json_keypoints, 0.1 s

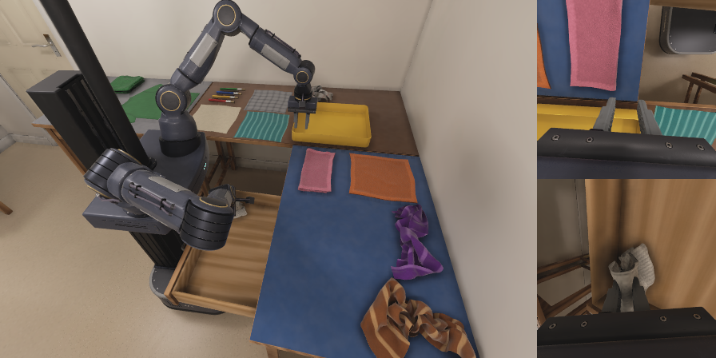R 281 2 769, -9 51 -86, 13 -85 -52, 15. L 539 296 967, 0 0 -100, -100 9 0, 33. Base. Camera 552 -616 1589, -13 68 -72, 99 13 -5
{"right": {"points": [290.9, -58.7, 871.3, 278.3, 17.2, 777.6, 283.0, -12.2, 759.6]}, "left": {"points": [539.5, 296.3, 1087.1, 512.3, 298.7, 967.3, 565.5, 294.1, 967.0]}, "base": [0.0, 0.0, 0.000]}

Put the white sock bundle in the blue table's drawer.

{"right": {"points": [290.1, -77.8, 867.2, 276.7, -4.4, 772.1, 281.3, -28.4, 757.3]}, "left": {"points": [539.6, 296.1, 1087.1, 512.5, 298.6, 967.2, 565.6, 294.0, 966.9]}}
